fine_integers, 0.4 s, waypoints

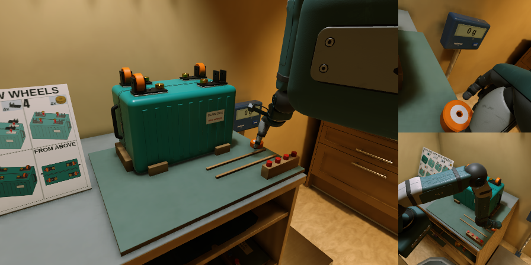R 481 -319 35, 25 14 -96, 49 -87 0, 41, tips 15 8 124, 15 85 126, 7 43 74. Base. Camera 57 334 399, 69 -60 -41, -65 -76 1
48101,-31931,3487,-29418,-7632,-4255,4102,1483,819,12426,1525,8517,12560,657,4326,7449,0,0,0

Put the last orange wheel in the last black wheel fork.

48037,-31971,2925,-29404,-7652,-4286,4127,1474,802,12423,1533,8492,12559,659,4329,7372,5,0,-1
